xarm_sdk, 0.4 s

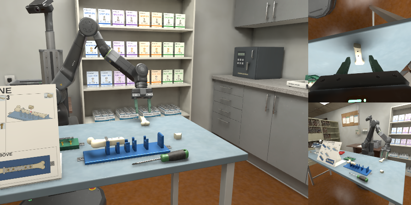R 340 446 908, 44 -6 -90, 14 99 0, 57. Base. Camera 1522 51 1227, -91 35 -21, 36 93 1
arm.set_servo_cartesian([339.7, 445.9, 908.4, -180.0, 26.1, 171.8])
arm.set_gripper_position(440)
base.move(0.0, 0.0, 0.0)

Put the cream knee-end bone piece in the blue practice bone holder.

arm.set_servo_cartesian([341.1, 444.4, 905.3, -180.0, 26.1, 171.8])
base.move(0.0, 0.1, 0.0)
